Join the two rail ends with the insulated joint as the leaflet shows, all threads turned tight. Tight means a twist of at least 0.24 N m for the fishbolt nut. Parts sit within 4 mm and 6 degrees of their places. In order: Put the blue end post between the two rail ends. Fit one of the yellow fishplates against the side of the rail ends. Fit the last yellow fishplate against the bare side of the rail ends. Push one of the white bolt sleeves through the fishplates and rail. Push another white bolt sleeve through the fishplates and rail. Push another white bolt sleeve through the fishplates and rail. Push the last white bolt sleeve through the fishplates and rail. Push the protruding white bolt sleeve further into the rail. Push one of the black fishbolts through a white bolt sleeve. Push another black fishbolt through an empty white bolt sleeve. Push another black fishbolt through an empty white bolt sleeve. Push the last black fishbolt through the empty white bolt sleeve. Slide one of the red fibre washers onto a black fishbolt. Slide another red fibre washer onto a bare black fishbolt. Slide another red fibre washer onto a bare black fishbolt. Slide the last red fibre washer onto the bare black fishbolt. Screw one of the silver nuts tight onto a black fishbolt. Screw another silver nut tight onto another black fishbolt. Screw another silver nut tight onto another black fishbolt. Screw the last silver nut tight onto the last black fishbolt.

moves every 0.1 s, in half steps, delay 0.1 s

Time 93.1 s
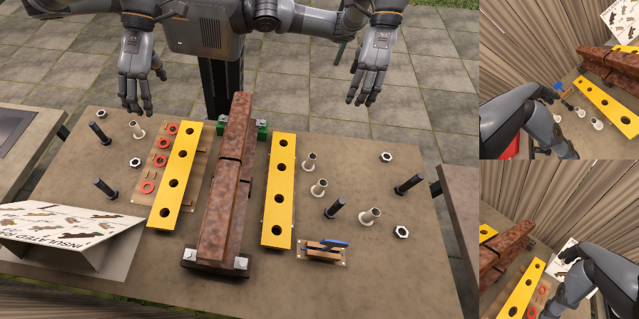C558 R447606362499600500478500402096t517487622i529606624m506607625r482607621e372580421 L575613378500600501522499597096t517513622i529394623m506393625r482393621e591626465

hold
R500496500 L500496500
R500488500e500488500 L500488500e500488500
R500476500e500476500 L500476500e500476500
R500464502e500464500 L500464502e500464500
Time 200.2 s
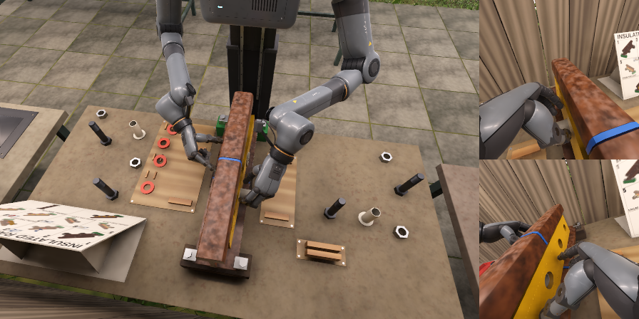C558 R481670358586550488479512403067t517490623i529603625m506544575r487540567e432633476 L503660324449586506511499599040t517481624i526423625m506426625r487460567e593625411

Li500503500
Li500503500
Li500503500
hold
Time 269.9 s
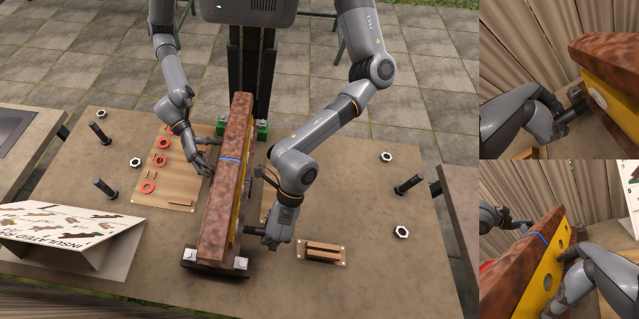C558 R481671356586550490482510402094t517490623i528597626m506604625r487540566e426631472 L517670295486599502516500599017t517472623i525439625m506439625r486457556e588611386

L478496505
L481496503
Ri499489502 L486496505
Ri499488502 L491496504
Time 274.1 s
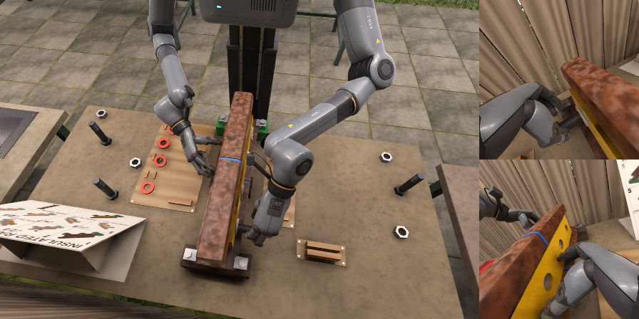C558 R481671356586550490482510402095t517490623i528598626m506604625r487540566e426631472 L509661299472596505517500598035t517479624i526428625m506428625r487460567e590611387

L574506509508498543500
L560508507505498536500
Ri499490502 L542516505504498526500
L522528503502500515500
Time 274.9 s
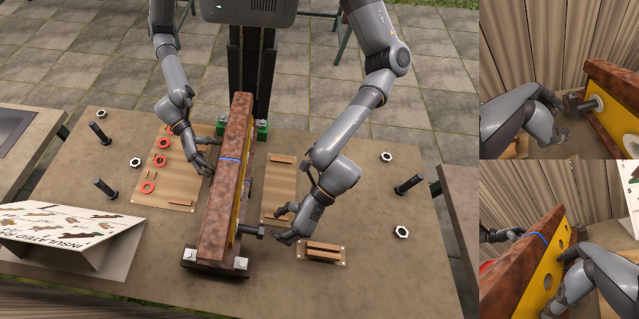C558 R481671356586550490482510402094t517490623i528597626m506604625r487540566e426631472 L523669301439579510515500599035t517479624i526428625m506428625r487460567e600612396

Ri499492501 L468504504
L470500505
L469500507e486508497
Ri499491502 L482500506
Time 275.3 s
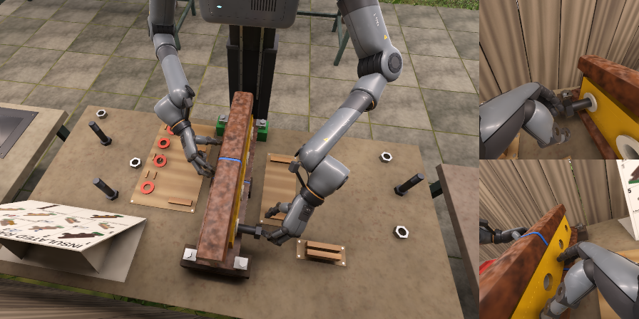C558 R481671356586550490482510402095t517490623i528598626m506604625r487540566e426631472 L518671302439579509515500599034t517479624i526428625m506428625r487460567e597614396

L493500502
Ri499489502
Ri499490502
L500500500
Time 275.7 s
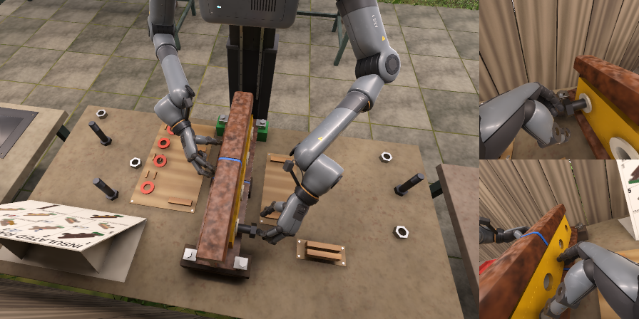C558 R481671356586550490482510402095t517490623i528598626m506604625r487540566e426631472 L515671302439579509515500599035t517479624i526428625m506428625r487460567e597614396

Ri499491501 L491500502
L483502504
Ri499492501 L472502505
L466502506
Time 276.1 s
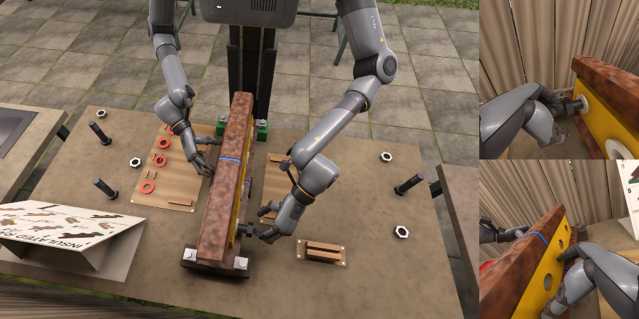C558 R481671356586550490482510402095t517490623i528598626m506604625r487540566e426631472 L512671303439579509515500599035t517479624i526428625m506428625r487460567e595615396

L466500506
L474500506
Ri499490502 L483500504
Ri499489502 L487500503i500499500
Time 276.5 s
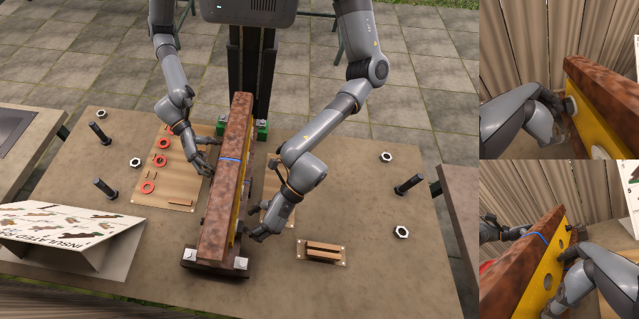C558 R481671356586550490482510402095t517490623i528598626m506604625r487540566e426631472 L506671304440579509515500599034t517479624i526428625m506428625r487460567e591618396

hold
Ri499490502
Li500499500
hold
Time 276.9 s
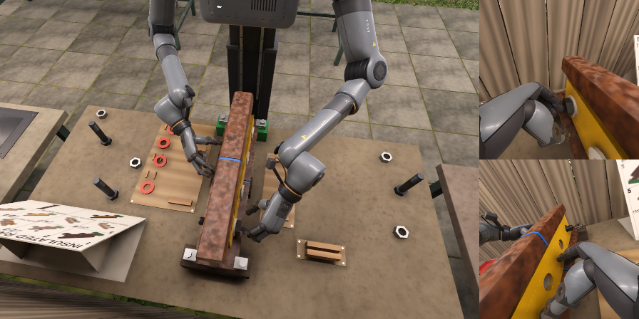C558 R481671356586550490482510402094t517490623i528598626m506604625r487540566e426631472 L505670304439579509514500599034t517479624i526428624m506428625r487460567e590619396

hold
Ri499491501 L511496499t500503500i500496500m500497500
Ri499492501 L527490499i501495500m500496500
L558482498m500497500
L584478503500500500500i500499500
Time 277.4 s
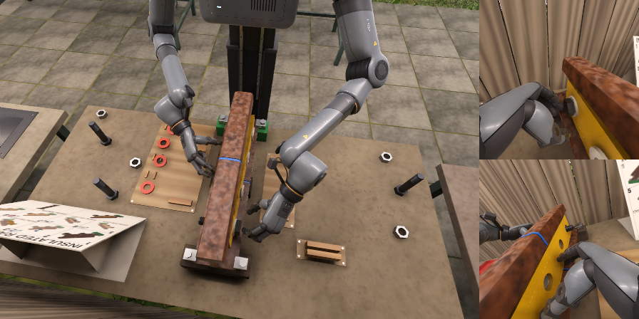C558 R481671356586550490482510402094t517490623i528598626m506604625r487540566e426631472 L507669304439579509515500599040t517481624i526424624m506425625r487460567e594616396

Ri499491502 L603478510500498500500
L611484516500498498500
L617488519500498498500e574448533
Ri499491501 L616488521499498498500e572442533
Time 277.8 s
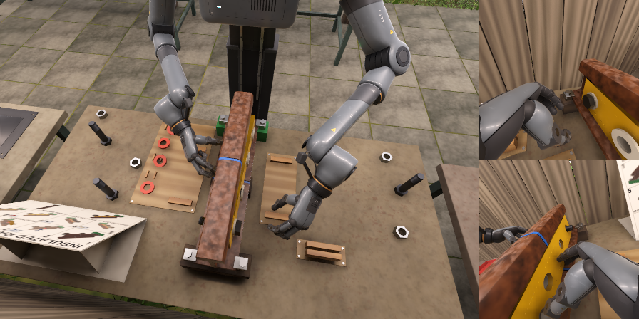C558 R481671356586550490482510402095t517490623i528598626m506604625r487540566e426631472 L526665306440580508514500599041t517482624i526424624m506425625r487460567e606611401

Ri499492501 L616488521499498496500
Ri499493501 L616486521501498496500
L615486519500498498500
Ri499491502 L614488521500498498500
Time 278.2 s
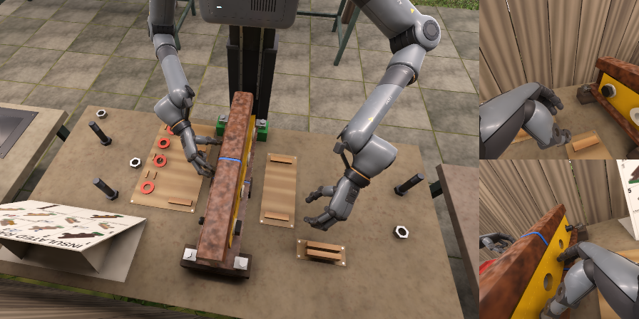C558 R481671356586550490482510402095t517490623i528598626m506604625r487540566e426631472 L551663310442581507512500599041t517482624i526424624m506425625r487460567e620598409

L616490523501498496500
L616492523501496496500
Ri499492501 L615494525
L615496527500498498500
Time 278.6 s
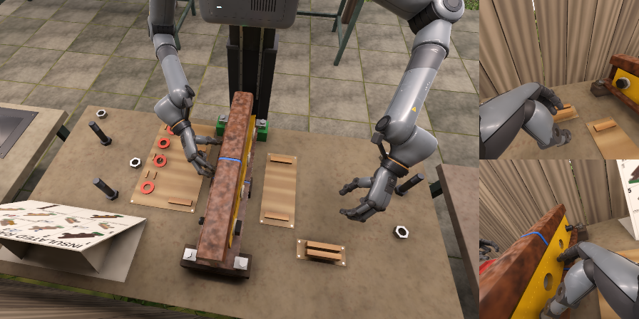C558 R481671356586550490482510402095t517490623i528598626m506604625r487540566e426631472 L575660315444583505509500600041t517482624i526424624m506425625r487460567e627586416

Ri499493501 L614496529501498496500
L614500531501496496500
Ri499491502 L613502535501496496500
L612504537501496496500
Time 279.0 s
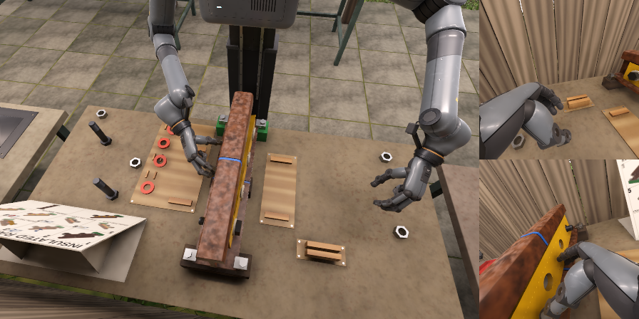C558 R481671356586550490482510402095t517490623i528598626m506604625r487540566e426631472 L602659322446584503506500600041t517482624i526424624m506425625r487460567e631583426

L612506537501496496500e504498526
L612510539499496496500e503500521
Ri499492501 L611510541500496494500
L609512542501496494500
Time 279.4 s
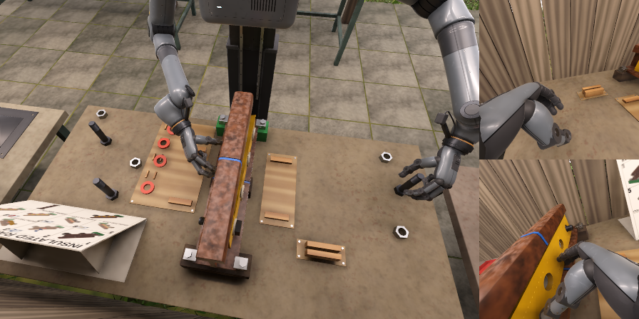C558 R481671356586550490482510402095t517490623i528598626m506604625r487540566e426631472 L622660329449586501503500600041t517482624i526424624m506425625r487460567e631583431

Ri499493501 L603512541501496496500
L592512536501496496500
Ri499491502 L568510526
L544508515
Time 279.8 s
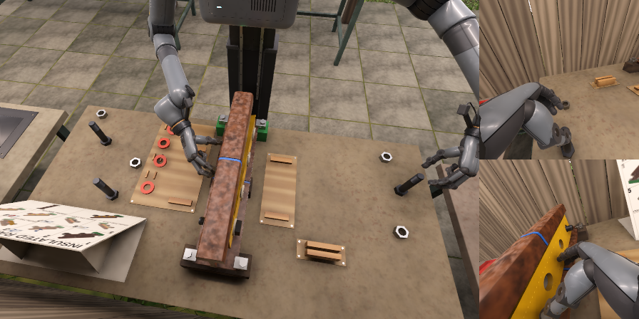C558 R481671356586550490482510402095t517490623i528598626m506604625r487540566e426632472 L644662338452588500500500600041t517482624i526424624m506425625r487460567e631586433

L521504507
L508502502
Ri499492501
hold
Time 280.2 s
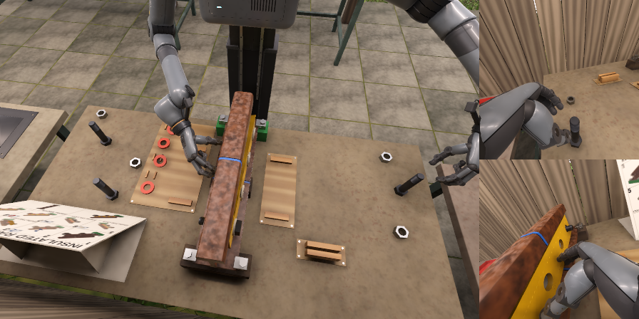C558 R481671356586550490482510402095t517490623i528598626m506604625r487540566e426632472 L649662340453588500500500600041t517482624i526424624m506425625r487460567e630587432

Ri499493501
hold
Ri499491502 L504504499
L504506499
hold
Ri499492501
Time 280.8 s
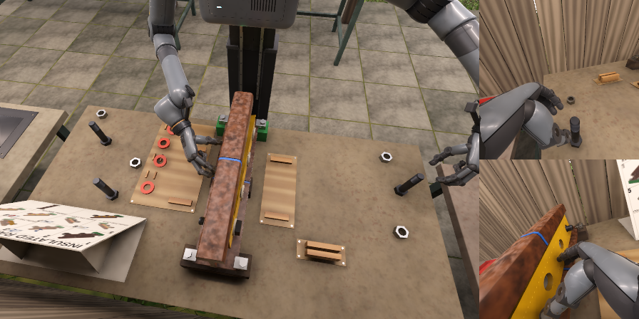C558 R481671356586550490482510402095t517490623i528598626m506604625r487540566e426632472 L649662340453588500500500600041t517482624i526424624m506425625r487460567e630587432

hold
hold
L495514497498500500500t500495500i500504500m500506500
Ri499490502 L485526494
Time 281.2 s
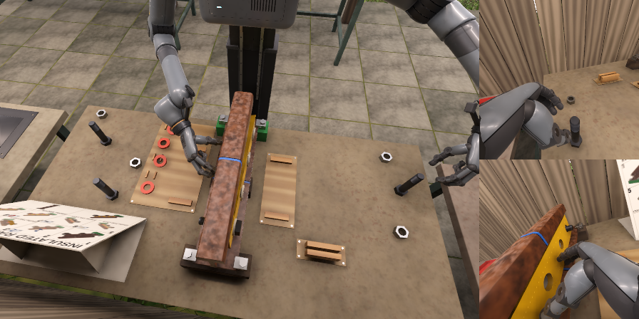C558 R481671356586550490482510402095t517490623i528598625m506604625r487540566e426632472 L649663340453588500500500600041t517482624i526424624m506425625r487460567e630587432

L476540496t500495500i500504500
L472544497t500496500i500504500m500506500e494512500
Ri499491502 L474540497500500500500t500496500i500504500m500506500
L480530499i500504500m500506500
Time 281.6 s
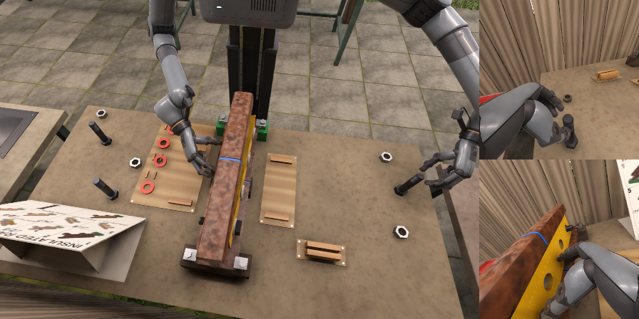C558 R481671356586550490482510402095t517490623i528598626m506604625r487540566e426631472 L644670339453588500500500600030t517476624i526429624m506431625r487460567e629590432

L492518500t500496500i500504500m500506500
Ri499492501 Lt500496500i500504500m500506500
Lt500499500i500504500m500506500
Ri499493501 Lt500501500i500504500m500501499
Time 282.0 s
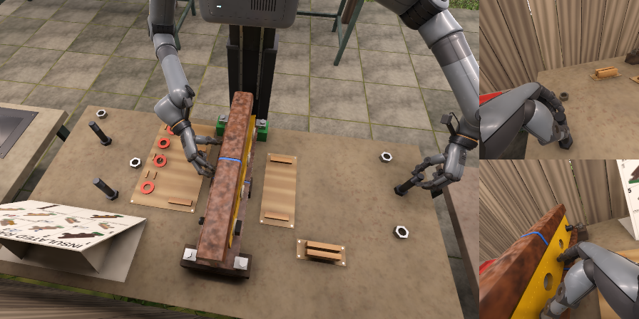C558 R481671356586550490482510402095t517490623i528598626m506604625r487540566e426631472 L641673339453588500500500600021t517474624i525434624m506438625r487460567e629592432

Li500504500
L502504500i500504500
Li500504500
Ri499492501 Li500505500
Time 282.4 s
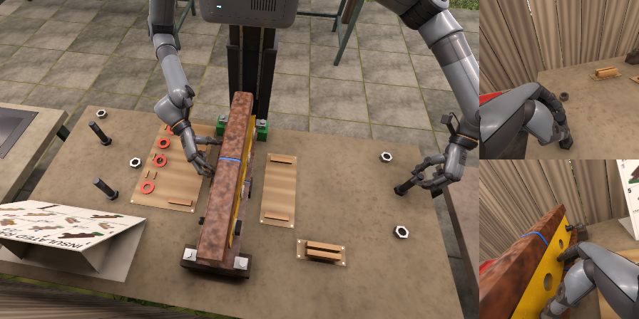C558 R481671356586550490482510402095t517490623i528598626m506604625r487540566e426631472 L641673339453588500500501600020t517475624i525438625m506438625r487460567e629592432

Lt500494499i500501499m500502499
Ri499491502 L504502501t501486497i500504498m500506498r500500498
L504498501t502478494i499508497m500509497r500500497
L504492499t502479494i499510497m500510496
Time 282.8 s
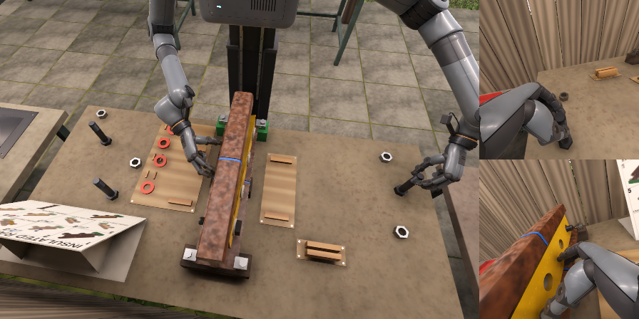C558 R481671356586550490482510402095t517490623i528598626m506604625r487540566e426631472 L641673339453588500500500600017t517472624i525439624m506439624r487460566e629592432

L504478499i499511496m500511495r500500497
L503464497t502480494m500512495r500500497
Ri499492501 L502458499
Ri499493501 L502458500m500511495r500500497
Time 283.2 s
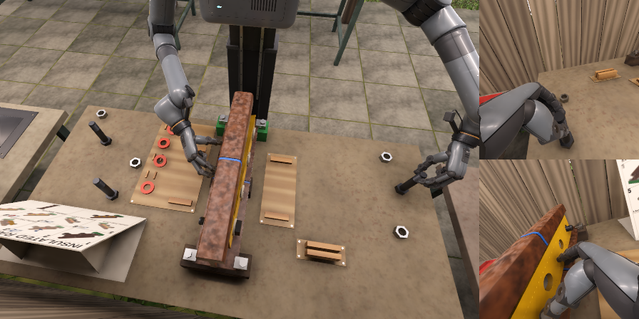C558 R481671356586550490482510402094t517490623i528597626m506604625r487540566e426631472 L641669339453588500500500600015t517472624i525440624m506439625r487460562e630588434

Ri499494501 L504472499
L504490499
Lr500499498
hold
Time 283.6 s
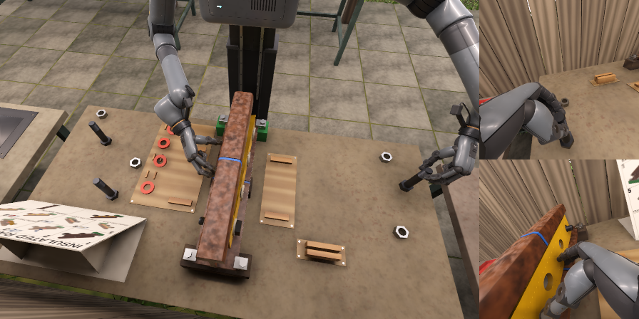C558 R481671356586550490482510402095t517490623i528598626m506604625r487540566e426631472 L641664339453588500500500600015t517472624i525440624m506440625r487460560e631585435

L502500499
L493498494500500498500t503479493i499509497r500499498
L479494486499502496500
L456488472500504494500e506474491
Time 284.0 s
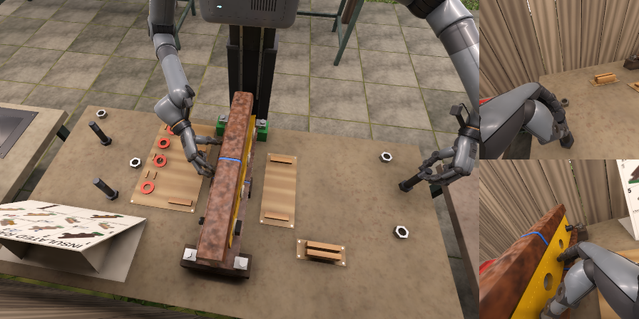C558 R481671356586550490482510402095t517490623i528598626m506604625r487540566e426631473 L640664338454589500500500600015t517472624i525440624m506440625r487459558e631585435

L432486460500504492500e508462485
L416482450499504489500e507458473
L408482448499504489500e504454460
L404482447499504487500e500452451
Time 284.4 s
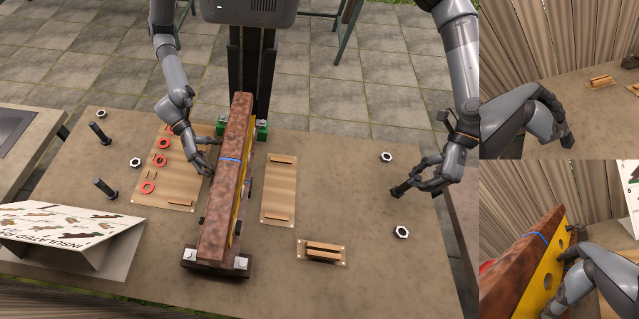C558 R481671356586550490482511402095t517490623i528598626m506604625r487540566e426631472 L624661329461592501504501600015t517471624i525440624m506439625r487458557e633576429

L403484451499504487500
L402486456497504487500
L396492469498504485500
L390500484498506485500e492548490
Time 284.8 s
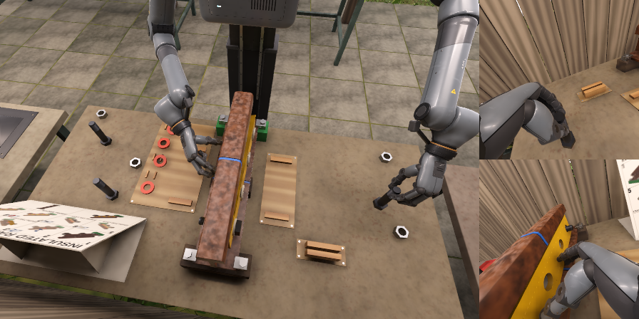C558 R481671356586550490482510402095t517490623i528598626m506604625r487540566e426631472 L605659320469595502507500600015t517471623i525440624m506439625r487458557e632571422

L389506497498506485500e488574497
L395512508498504485500e484576498
L397512517496504484500
L403516523498504485500
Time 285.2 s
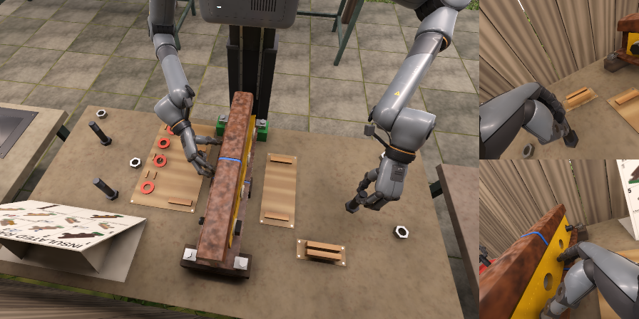C558 R481671356586550490482510402095t517490623i528598626m506604625r487540566e426631472 L581660319480598502511500599015t518471623i525440624m506440625r487458557e629583420

L414516521497504487500
L433522518498504491500
L453530513500504494500
L471540507
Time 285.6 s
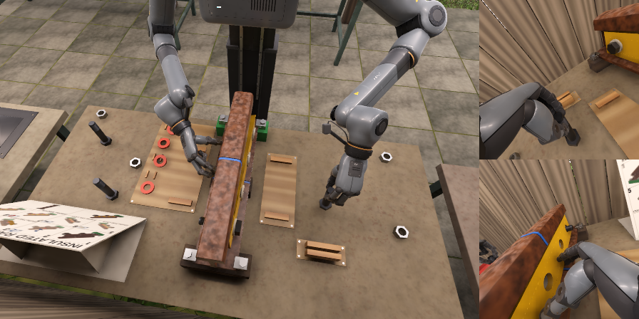C558 R481671356586550490482510402095t517490623i528598626m506604625r487540566e426631472 L563664323490599501514501599015t518471623i525440624m506440625r487458557e624597419

Ri499494501 L484546504
L483540504500500500500
L474528506t501480494i499510497m500511495r500499500
L463528509
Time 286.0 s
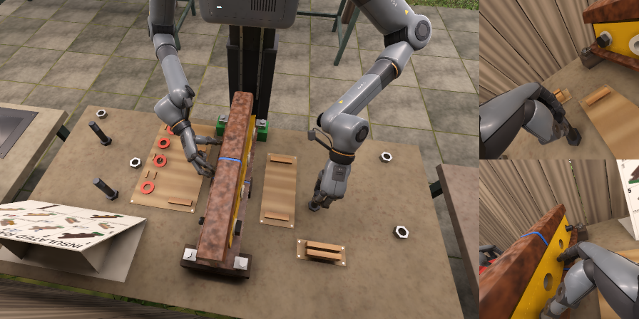C558 R481671357586550490482510402095t517490623i528599626m506604625r487540566e426631472 L556673324491600500515501599015t518471623i525440624m506440624r487458557e618606418

L456536510
L456548510
Ri499491502 L463554509
L471560509
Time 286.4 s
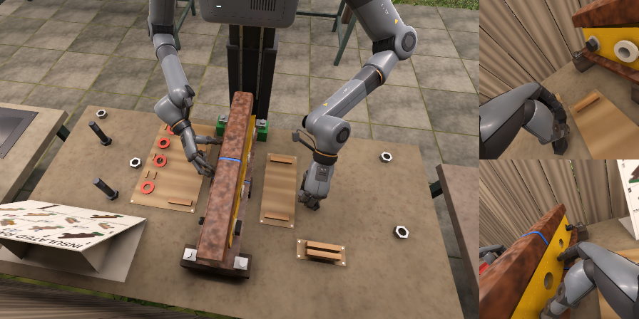C558 R481671357586550490483511402095t517490623i528599625m506604625r487540566e426631472 L546676326491600500515502599015t518472624i525440625m506440623r486457557e613612417

Ri499491502 L471558507e468530498
L473554508e469526498
Ri499492501 L480554505e469526500
L487548503e474520504
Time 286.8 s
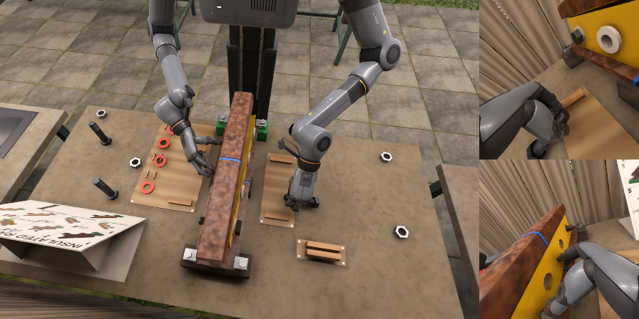C558 R481671356586550490482510402095t517490623i528598626m506604625r487540566e426631472 L539688327492600501515500599016t518472624i525439625m506440624r486457557e606619416

Ri499493501 L493534502t501481494i499510497m500511496e481514501
Ri499492502 L500516502t500490497i499509497
Ri499491502 Li500507498m500503500
Ri499492501 Lt500490497i499509497
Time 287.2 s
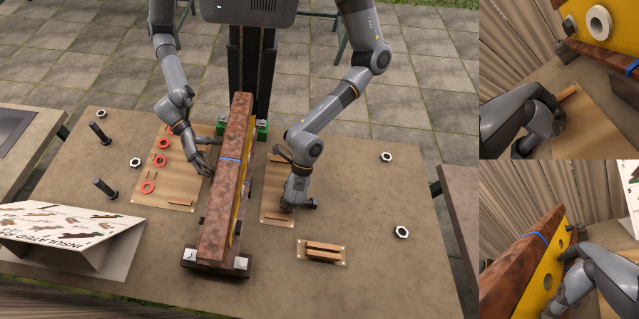C558 R481671357586550490482510402095t517490623i528598626m506604625r487540566e426631472 L536695328492600501515501599000t517460621i524446623m506450621r486457557e602622417

Ri499492501 Lm500503499
L504506501t500492497i499507497m500502499
Ri499491502 Lt500497499i500502499m500500499
Lt501500500i500499500m500499500
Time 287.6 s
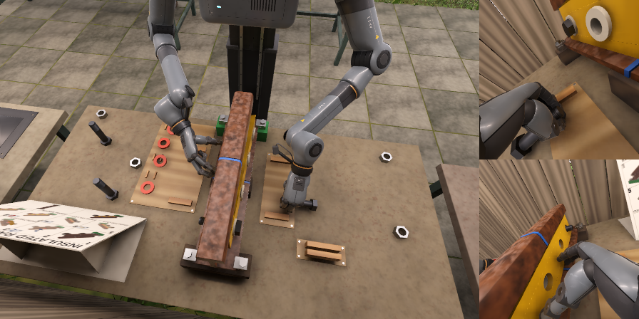C558 R481671356586550490482510402095t517490623i528598625m506604625r487540566e426631472 L536695328491600501515501599000t517460621i524446623m506450621r486457557e602622416

Lt501502500i500498500m500498500
Lt501503500i500498500m500498500
Lt500503500i500497500m500497500
Ri499492501 Lt500508501i501492501m500492501r500501502
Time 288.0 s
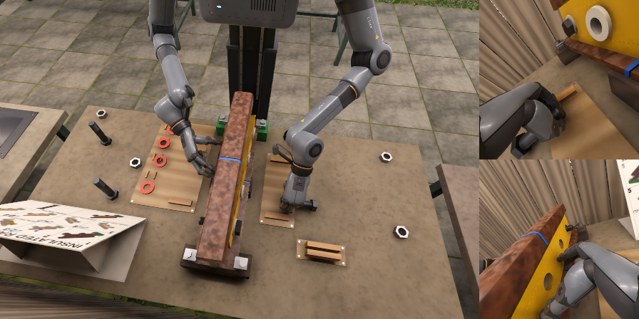C558 R481671356586550490482510402095t517490623i528598626m506604625r487540566e426631472 L536695328491600501515501599000t517461620i524444622m506447621r486457557e602622416

Lt500519503i502483502m500486502r500501505
Ri499493501 Lt500529503i502476502m500478503r500501505
Lt500535501i503472500m500471501r500501505
Ri499491502 Lt500531499i502484500m500473500r500501505
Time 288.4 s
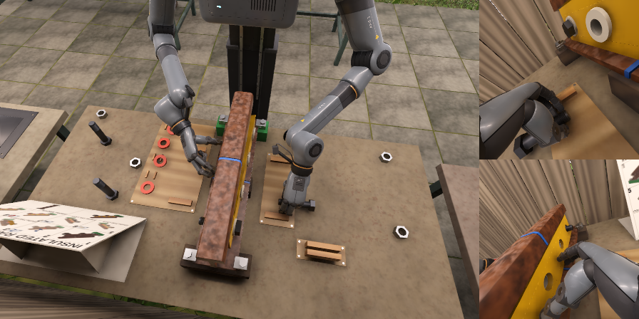C558 R481671357586550490482511402095t517490623i528599625m506604625r487540566e426631472 L536695327491600500515501599032t518477623i526425625m506433623r487459561e602622416

Ri499490502 Lt500525498i500496500m500474500r500501505
Ri499490502 L505508497t499508499m500486501
Ri499489502 L506496493t499491501i500503500m500495502
Ri499489502 L508480492t499493502i500502500m500498502
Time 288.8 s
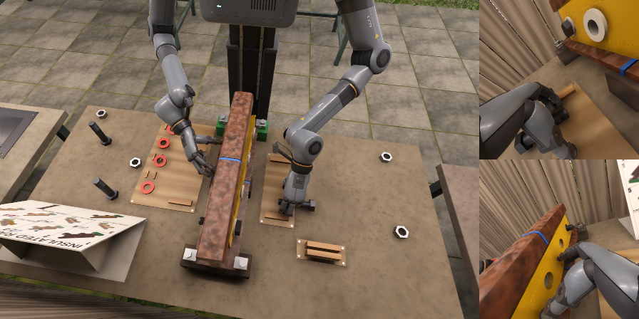C558 R481671357586550490482511402095t517490623i528600625m506604625r487540566e426631472 L536695329492600500515501599069t517504622i527417624m506420622r487460566e602622417

Ri499489502 L518464492t500488502i500505500m500503501r500500498
L531456493t501482500i499509499m500510499r500500497
L553468493t501478499i499511499m500511498
L570486491501500502500t500502500i500497501m500497501r500500502
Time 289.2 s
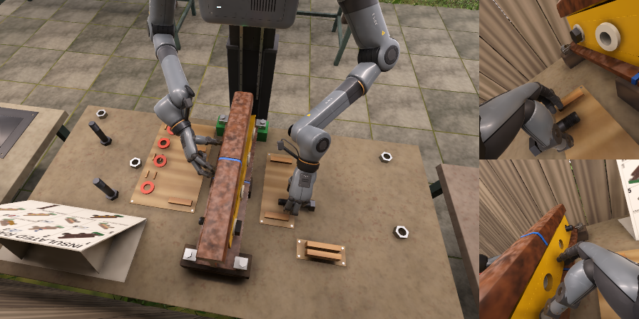C558 R481671356586550490482510402094t517490623i528598626m506604625r487540566e426631472 L540687327492600501515501599046t517487624i526424624m506424623r487460564e606619417

L586496487t499505500i501493501
L588498485501500504500e542456505
L571496487
L547498493
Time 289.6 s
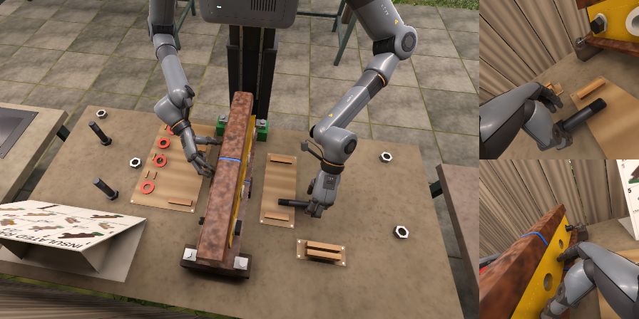C558 R481671356586550490482510402094t517490623i528598626m506604625r487540566e426631472 L557686324490599501515500599052t517487624i527419625m506419625r487460567e614611418

L525500498
L511502499
hold
hold
hold
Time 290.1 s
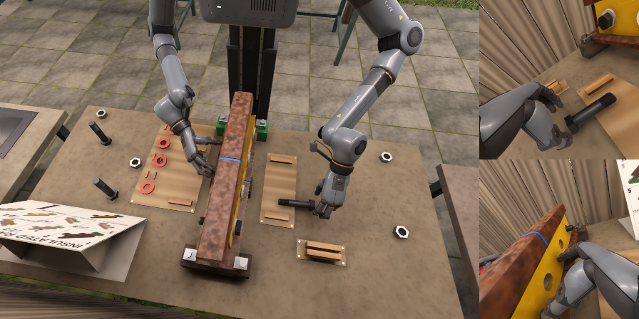C558 R481671356586550490482510402094t517490623i528598626m506604625r487540566e426631472 L561686324490599501515500599052t516487624i527419625m506419625r487460567e617608418

hold
L504500501
hold
Ri499491501 L502500500
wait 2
Ri499491502
Ri499490502 L498502501t500493500i500505500m500505500
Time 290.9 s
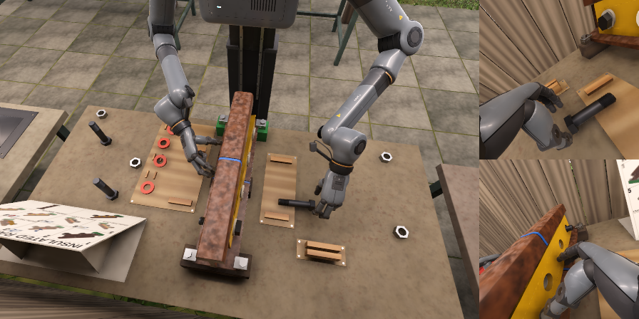C558 R481671356586550490482510402095t517490623i528598625m506604625r487540566e426631472 L561686324490599501515500599052t516487624i527419625m506419625r487460567e617608419

L487504503
L470508505500498500500i500505500m500505500
L455512505500496500500t500496500i500505500m500505500
L453520507t500496500i500505500m500505500
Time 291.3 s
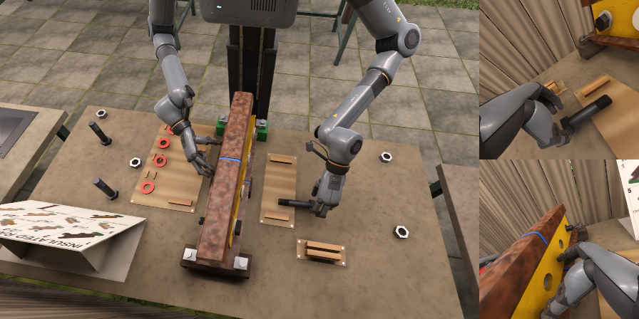C558 R481671356586550490482510402094t517490623i528598626m506604625r487540566e426631472 L557686325490599501514500599042t516482624i526424625m506423625r487460567e615610419

L464528505500498498500i500505500m500505500
L477534502t500496500i500505500m500505500
L489532501t500496500i500505500m500505500
L498524501t500496500i500505500m500505500
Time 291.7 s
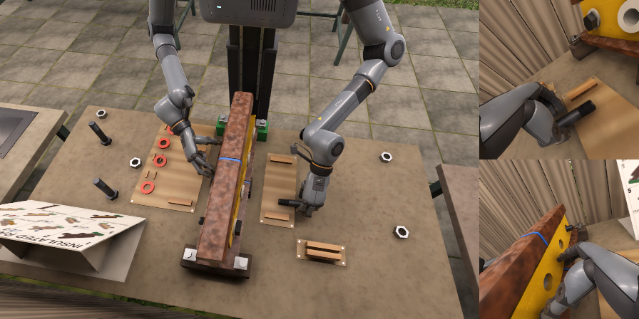C558 R481671356586550490482510402094t517490623i528598626m506604625r487540566e426631472 L549692326491600501513500599032t517478624i526429625m506429625r487460567e608617418

Lt500495500i500505500m500505500
Lt500495500i500505500m500505500
Lt500495500i500505500m500505500
Lt500501500i500501500m500505500
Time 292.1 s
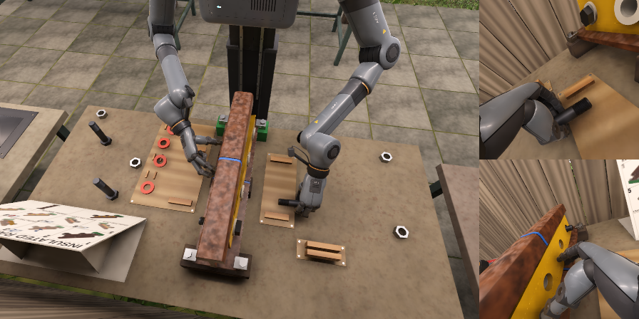C558 R481671356586550490482510402094t517490623i528598626m506604625r487540566e426631472 L548695326491600501513500599022t517473624i525435625m506435625r487460567e607619418

Lt501493498i500504499m500503499r500500499
Lt502480494i499509497m500508496r500500497
Lt504468488i499515495m500512493
Ri499491501 Lt504467487i499516494m500514493r500500497
Li499517494m500515493r500500497
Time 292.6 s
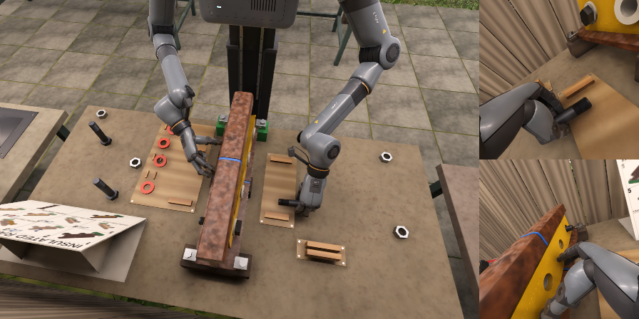C558 R481671356586550490482510402094t517490623i528598626m506604625r487540566e426631472 L548695326491600501513500599017t517470623i525437625m506437624r487460564e607619418

Lr500500497
Ri499489502 L504494499r500500497
Ri499488502 L504486499r500500497
L502474499
